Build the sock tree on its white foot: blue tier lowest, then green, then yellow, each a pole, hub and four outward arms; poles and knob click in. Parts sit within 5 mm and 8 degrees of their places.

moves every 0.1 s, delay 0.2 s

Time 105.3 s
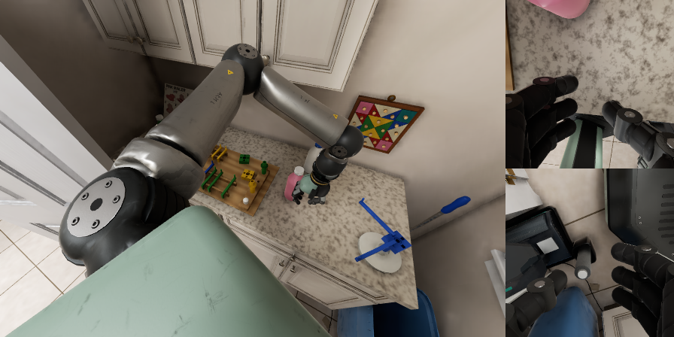C548 R561778176500600500428499570040t500470645i523528646m500528646r477528646e581632176 L550639336496599511590508456022t500521644i523481646m500481646r477481646e492534354 E545548

L464501527500474500500e468496508
L463505528500473500500e467504508
L464508528500473500500e466509508
L464509529500473500500e465510507
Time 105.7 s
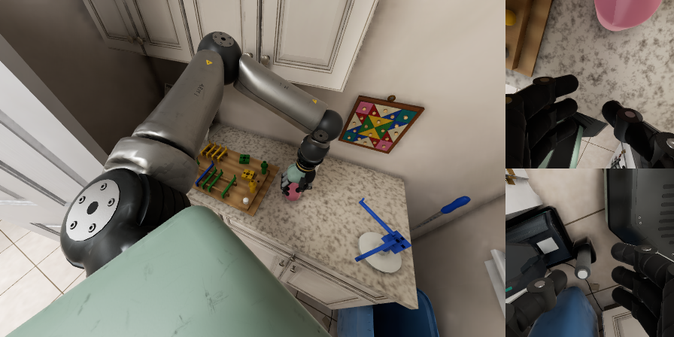C548 R561778176500600500428500570040t500470645i523528646m500528646r477528646e581632176 L537636345493599509599508488022t500521644i523481646m500481646r477481646e479531357 E545548

L464510530500474500500
L463511531501473500500
L463512533501473500500
L463513533500473500500
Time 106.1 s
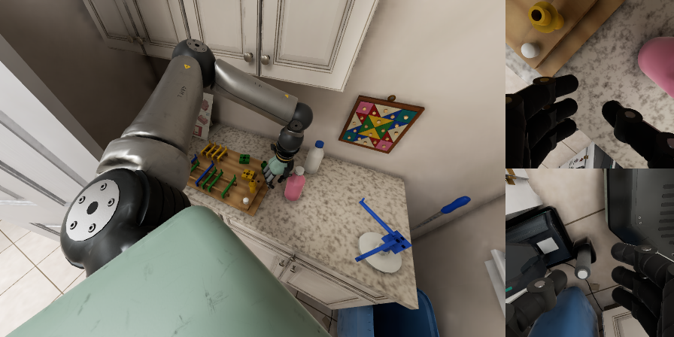C548 R561778176500600500428500570040t500470645i523528646m500528646r477528646e581632175 L522640358490599505596508528022t500521644i523481646m500481646r477481646e464535359 E545548

L462513533500473500500
L461513533501473501500
L460513533501474501500
L458514533501474500500
